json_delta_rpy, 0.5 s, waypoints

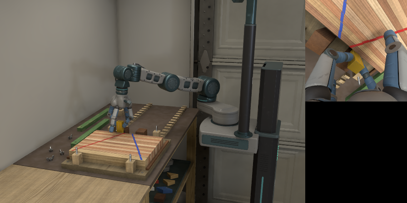R 525 344 111, 8 6 -100, 99 7 8, 25, tips 0 -23 155, 98 0 156, 0 21 155, -100 0 155. Base. Camera -253 1742 679, 38 -88 -27, -92 -39 -1

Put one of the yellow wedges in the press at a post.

{"arm": {"position": {"x": 18.4, "y": -39.4, "z": 46.1}, "rotation": {"roll": -0.6, "pitch": -0.1, "yaw": -0.1}, "grip": 0.23, "thumb": {"thumb_x": 0.0, "thumb_y": -8.5, "thumb_z": 1.0}, "index": {"index_x": 12.0, "index_y": 0.0, "index_z": -7.0}, "middle": {"middle_x": 0.0, "middle_y": 10.0, "middle_z": 1.0}, "ring": {"ring_x": -11.0, "ring_y": 0.0, "ring_z": -6.0}}}
